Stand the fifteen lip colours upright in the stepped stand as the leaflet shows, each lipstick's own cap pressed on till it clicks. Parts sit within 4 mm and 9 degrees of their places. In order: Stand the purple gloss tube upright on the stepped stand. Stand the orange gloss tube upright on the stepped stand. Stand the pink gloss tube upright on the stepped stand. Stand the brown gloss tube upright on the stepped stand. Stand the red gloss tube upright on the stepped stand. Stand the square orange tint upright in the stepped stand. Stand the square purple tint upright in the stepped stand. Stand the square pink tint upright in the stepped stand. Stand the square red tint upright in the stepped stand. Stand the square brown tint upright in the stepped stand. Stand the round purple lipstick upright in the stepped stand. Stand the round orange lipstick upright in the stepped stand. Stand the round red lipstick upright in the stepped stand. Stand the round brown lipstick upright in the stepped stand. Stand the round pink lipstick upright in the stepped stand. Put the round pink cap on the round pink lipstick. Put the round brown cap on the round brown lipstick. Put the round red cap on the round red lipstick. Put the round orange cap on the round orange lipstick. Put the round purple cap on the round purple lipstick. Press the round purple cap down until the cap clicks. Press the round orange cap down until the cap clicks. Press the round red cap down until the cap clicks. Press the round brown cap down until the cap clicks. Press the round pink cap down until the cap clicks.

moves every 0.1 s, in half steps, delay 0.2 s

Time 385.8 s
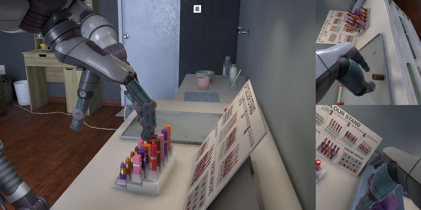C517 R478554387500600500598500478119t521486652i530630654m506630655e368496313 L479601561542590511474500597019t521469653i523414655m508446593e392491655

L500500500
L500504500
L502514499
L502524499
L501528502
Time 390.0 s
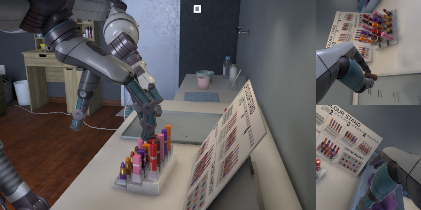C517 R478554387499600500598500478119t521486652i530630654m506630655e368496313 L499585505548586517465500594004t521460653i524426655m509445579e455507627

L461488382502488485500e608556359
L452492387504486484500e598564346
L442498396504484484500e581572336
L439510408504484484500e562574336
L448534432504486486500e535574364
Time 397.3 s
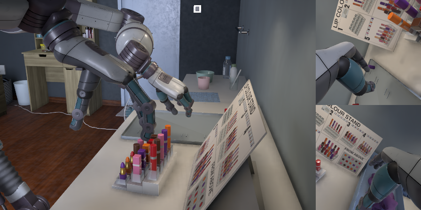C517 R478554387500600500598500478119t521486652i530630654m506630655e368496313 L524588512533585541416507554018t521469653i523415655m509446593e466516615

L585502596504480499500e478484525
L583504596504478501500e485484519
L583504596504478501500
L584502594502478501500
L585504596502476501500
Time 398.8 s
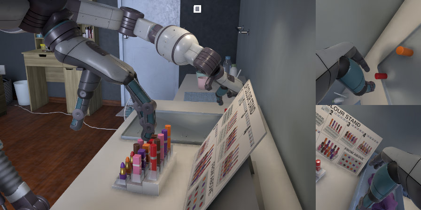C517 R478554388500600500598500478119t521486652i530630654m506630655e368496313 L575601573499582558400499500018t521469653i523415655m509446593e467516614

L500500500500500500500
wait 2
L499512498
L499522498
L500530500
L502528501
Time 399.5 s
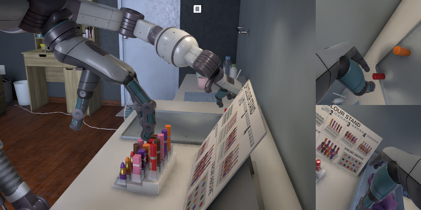C517 R478554387500600500598500478119t521486652i530630654m506630655e368496313 L575603573499582558400499500018t521469653i523415655m509446593e468517613

L500524500
L499518498e503500495
hold
L500502500
hold
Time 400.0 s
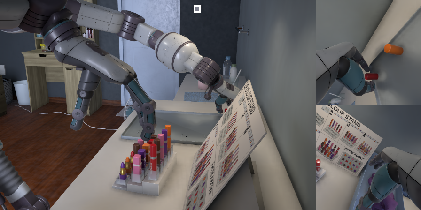C517 R478554387500600500598500478119t521486652i530630654m506630655e368496313 L575609573499582558400499500018t521469653i523415655m509446593e468519612

hold
Lt500498500i500503500
Lt500495500i501506500
hold
Lt500496500i501506500
Lt500496500i500506500
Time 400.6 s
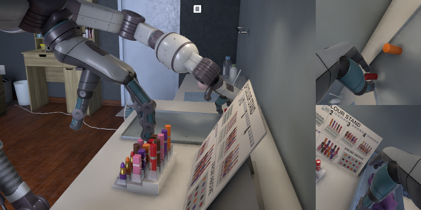C517 R478554387500600500598500478119t521486652i530630654m506630655e368496313 L575609573499582558400499500014t522466653i523418655m509446593e468519612

Lt500496500i500506500
Lt500496500i501506500
Lt499500500i501502500
Lt500494498i501507497m500500498
Lt501487496i502513495m500501496
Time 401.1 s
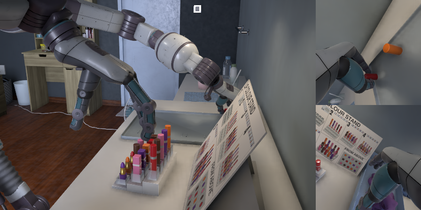C517 R478554387500600500598500478119t521486652i530630654m506630655e368496313 L575609573499582558400499500006t522462654i524425656m509446593e468519612

L500496500t502482495i502517494
L499472498t502483495m500500496
L496442493500502500500m500500496
L477424473502508501500m500500496
L455424449504514501500m500500496
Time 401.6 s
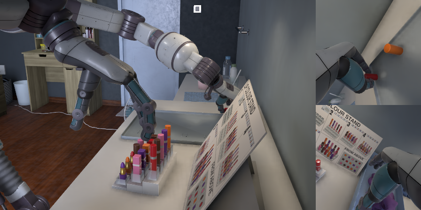C517 R478554387500600500598500478119t521486652i530630654m506630655e368496313 L575605573499582558400499500004t521461653i524427655m509446588e468517613

L433446422506522500500e491476517
L420468407506526500500t503484495m500500496e497484509
L414484400506526498500e499496502
L415488398504526499500m500500497e501506498
L415490398503524497500m500499497e509506489
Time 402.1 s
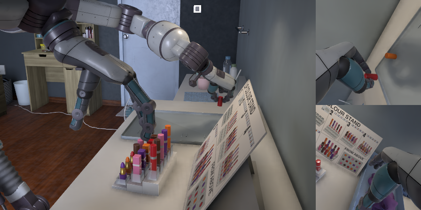C517 R478554387500600500598500478119t521486652i530630654m506630655e368496313 L560591555510579560402499518004t521460653i524427655m509446582e465512617

L413492399501522498500e515508481
L413490397501520498500e520510475
L413490399499518498500e522516470
L413492399497518497500e525520463
L414490400497518497500e527520458
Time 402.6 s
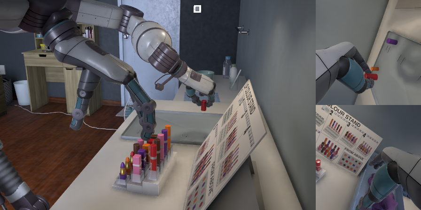C517 R478554387500600500598500478119t521486652i530630654m506630655e368497313 L539587529525578558407502538004t522460653i524427655m509445579e469515613

L414488400497518497500e531522451
L414492400497516497500e535526444
L416490400494516495500e536528437
L416488400492516494500e534530433
L415490402493516496500e533534430
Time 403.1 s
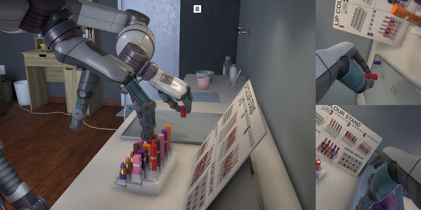C517 R478554388500600500598500478119t521486652i530630654m506630655e368496313 L517585502537578550415507552004t522460653i524427655m509445579e477521600

L415490402490516495500e532536424
L415490402488518493500e527536421
L415492404486518494500e522538420
L415494404482520495500e516542422
L421504409479520494500e509546426
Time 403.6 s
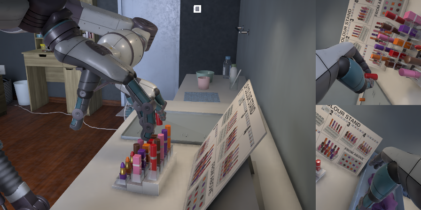C517 R478554387500600500598500478119t521486652i530630654m506630655e368496313 L496582476549580536425518563004t522460653i524427655m509445579e484530580

L437526427482516495500e500548446
L457548452487510498500e490546467
L479552477e488536489
L494542493496502499500e490522501
L500524500
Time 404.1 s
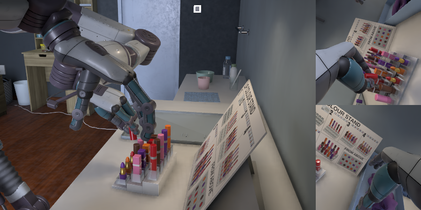C517 R478554387500600500598500478119t521486652i530630654m506630655e368496313 L480588456555582518434530569004t522460653i524427655m509445579e484542568

L501510502
hold
hold
L500502500
L502504499
L502506499
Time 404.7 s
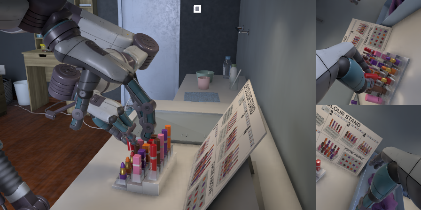C517 R478554387500600500598500478119t521486652i530630654m506630655e368497313 L479592456555582516434531569004t522460653i524427655m509445579e483543568

L502508499499500498500
L500512500
L498512501
L499512502
L501512502
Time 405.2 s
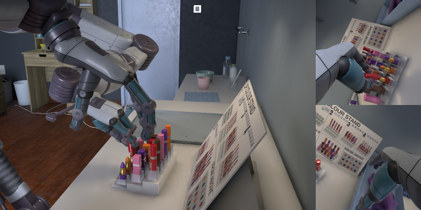C517 R478554387500600500598500478119t521486652i530630654m506630655e368497313 L480594456556581516435532569004t522460653i524427655m509445579e483544569

L501510502
L500506500
L501504498
L503502495
L502502493502500501500
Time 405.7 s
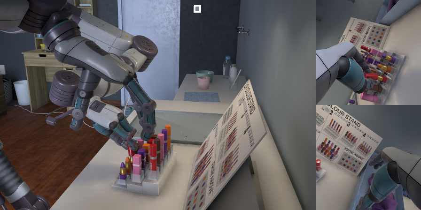C517 R478554387500600500598500478119t521486652i530630654m506630655e368497313 L480596456556581516435532569004t522460653i524427655m509445579e482545569

L502502493506500505500
L504502493512500507500e512488478
L504502493519500509500
L503504491524500512500
L504508493525500513500
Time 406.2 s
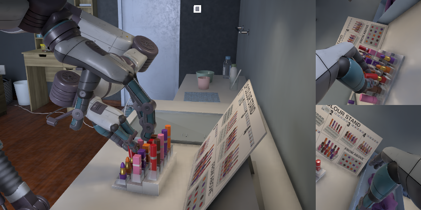C517 R478554388500600500598500478119t521486652i530630654m506630655e368496313 L480597455554582521434525571004t522460653i524427655m509445579e484544564

L504508493520500513500
L503510495516500510500
L499512498
L500512500502500501500e502498493
hold
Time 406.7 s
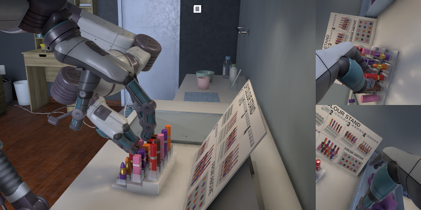C517 R478554387500600500598500478119t521486652i530630654m506630655e368496313 L481599454545582536432505573004t522460653i524427655m509445579e486543558

hold
hold
Lt502490498i501510497m500499500
Lt500498500i500502500m500499500
Lt500501500i500499500m500501500
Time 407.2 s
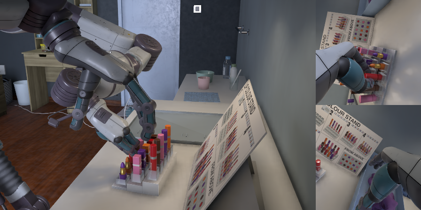C517 R478554387500600500598500478119t521486652i530630654m506630655e368497313 L481601454545581536432505573004t522460653i524426655m509445579e486543558

Lm500501500
Lt500501499i500500499
Li500499500
Lt500504500i499496500
Lt500509500i499489499m500500502
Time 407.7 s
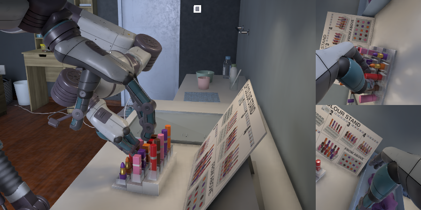C517 R478554387500600500598500478119t521486652i530630654m506630655e368497313 L481601454545581536432505573007t521463652i524424655m509446579e486543558

Lt500508501i499491500m500501508
Lt500504501m500501507
Lt500500501m500500508
Lm500500504
Lt500499500
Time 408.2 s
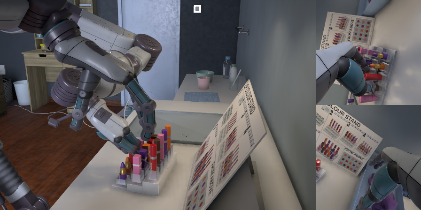C517 R478554387500600500598500478119t521486652i530630654m506630655e368497313 L481601454545581536432505573019t521470653i523414655m509447587e486543558

L498502501i500501500m500500503
hold
Lm500500503
Lm499499502
L499500502
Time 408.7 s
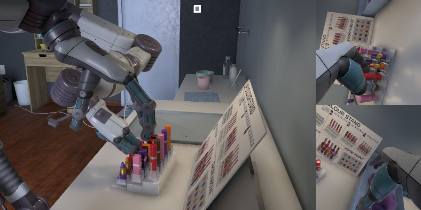C517 R478554387500600500598500478119t521486652i530630654m506630655e368497313 L481601454545581536432505573018t521469654i523415655m509447592e486543558

L497500503
L495500506
L497494505
L499478502
L501456504
L509432508500498500500e514466504
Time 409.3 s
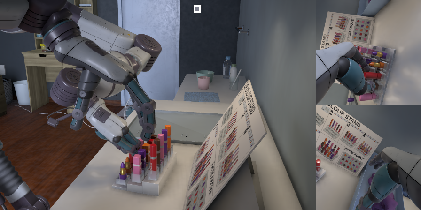C517 R478554387500600500598500478119t521486652i530630654m506630655e368497313 L480600455545581536432505573018t521469654i523415655m508446593e486542559

L525420522500494500500e516452518
L549422544502490501500e509446545
L569434565502486501500e500446571
L581448576501484502500e492448586
L587462581501484502500e485454590
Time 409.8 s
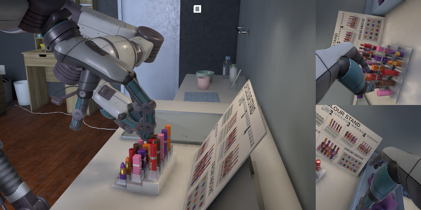C517 R478554387500600500598500478119t521486652i530630654m506630655e368496313 L487582462543581539429504570018t521469654i523415655m508446593e488531568

L589470582501484502500e479458590
L589478582501486502500e474462587
L590486584501486502500e470466582
L592490585502486499500e468470576
L592492585500488500500e465472571
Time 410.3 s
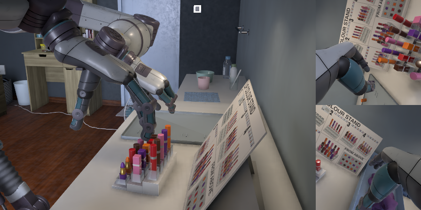C517 R478554387500600500598500478119t521486652i530630654m506630655e368497313 L509574483536582545420503560018t521469654i523415655m508446593e482520591

L590498586500488500500e465474565
L590502586500488500500e467478556
L592504585500488500500e471482548
L592508583500488500500e473486542
L590514584500488500500e477492534
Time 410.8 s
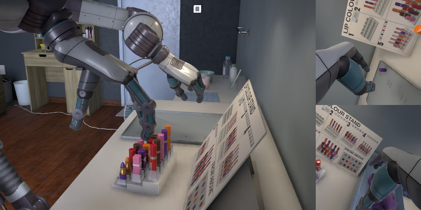C517 R478554387500600500598500478119t521486652i530630654m506630655e368496313 L533573506530582549413501550018t521469654i523415655m508446593e474514606

L590516584500488500500e480496525
L588528584501486502500e486500517
L587534581500484500500e492502509
L584546577500484500500e498508501
L580560572500484500500
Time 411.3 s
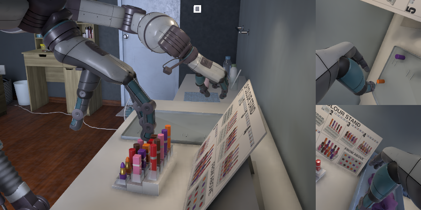C517 R478554387500600500598500478119t521486652i530630654m506630655e368496313 L556578528522582553408500538018t521469654i523415655m508446593e470512612

L568568561502486499500
L546578543502490499500
L526572526
L511558509499498498500e503520489
L502538499
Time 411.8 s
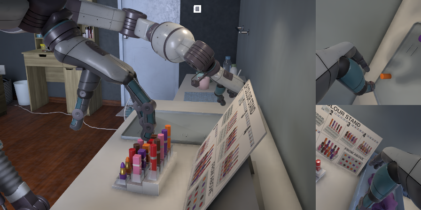C517 R478554387500600500598500478119t521486652i530630654m506630655e368497313 L572595544514582556404498526018t521469654i523415655m508446593e471519609

L499518496
L498506499
hold
hold
L500510500
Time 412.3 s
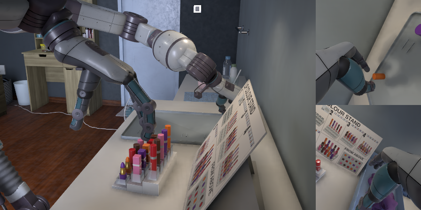C517 R478554387500600500598500478119t521486652i530630654m506630655e368496313 L573601545514582556403499526018t521469654i523415655m508446593e471520607

L500522500
L499530498
L502528499
L502524499
L500518500
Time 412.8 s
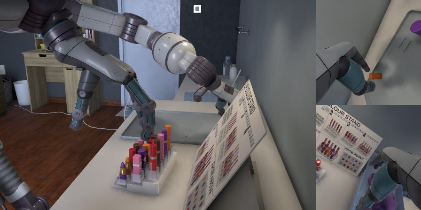C517 R478554387500600500598500478119t521486652i530630654m506630655e368497313 L573606545514582556403499526018t521469654i523415655m508446593e471523606

L498510499
hold
hold
hold
Lt500496500i500505500
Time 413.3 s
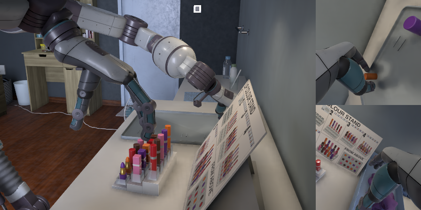C517 R478554387500600500598500478119t521486652i530630654m506630655e368496313 L573609545514582556403499526018t521469654i523415655m508446593e471524606

Lt500494500i501506500
Li501506500
Lt500495500i501506500
Lt500495500i500506500
Lt500495500i500506500
Lt500499500i500502500
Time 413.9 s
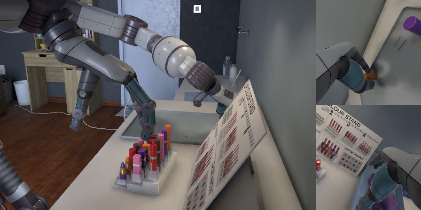C517 R478554387500600500598500478119t521486652i530630654m506630655e368496313 L573609545514582556403499526007t522462654i524423655m508446593e471524606

Lt500493498i501507498m500500499
Lt501487496i502514495m501501496
Lt502482494i503518493
L500486500i503517494m500500496
L500458500t502481494i503518494m500500496e500476508
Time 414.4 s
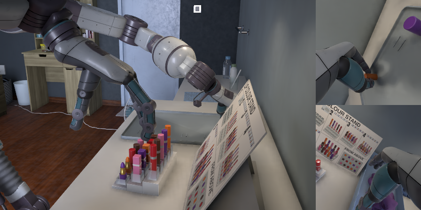C517 R478554387500600500598500478119t521486652i530630654m506630655e368496313 L573609545514582556403499526004t521460653i524426655m509446590e471524606

L491428492500502500500m500500496e500464515
L477408478499506498500m500500496e494462523
L456408459497510497500e489468526
L441414441494514495500m500500496e488472524
L424434429494518495500e489480520
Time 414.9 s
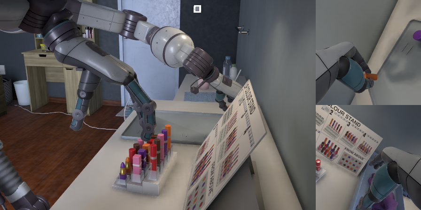C517 R478554387500600500598500478119t521486652i530630654m506630655e368497313 L569591540518582554405501530003t521460653i524426655m509446584e470517611

L416450421494518495500m500500496e491490513
L413460419496518495500e497496503
L412470416496518495500m500499498e503502495
L409480412494516495500e509508489
L409484412494516495500e515514479
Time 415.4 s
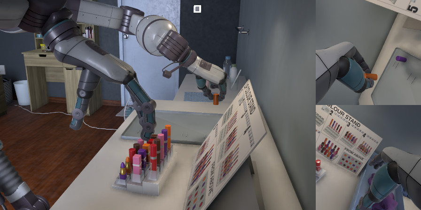C517 R478554387500600500598500478119t521486652i530630654m506630655e368496313 L548578520531583546411508545004t521460653i524426655m509446579e468514613

L409488412494516495500e519516471
L409492412496516495500e523520464
L409494412496514495500e528524454
L410498410495514497500e530528447
L411500412495516497500e530528441
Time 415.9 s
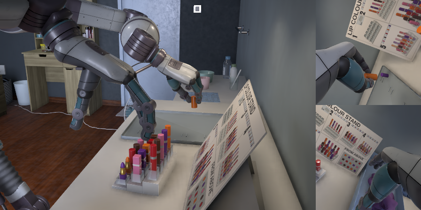C517 R478554387500600500598500478119t521486652i530630654m506630655e368496313 L525574496542583537419515557004t521460653i524426655m509445579e473519606

L409502412496516495500e531534436
L409504412496516493500e531538428
L409504412494516495500e530540424
L410508414494518495500e525542422
L410514414496520493500e522546418
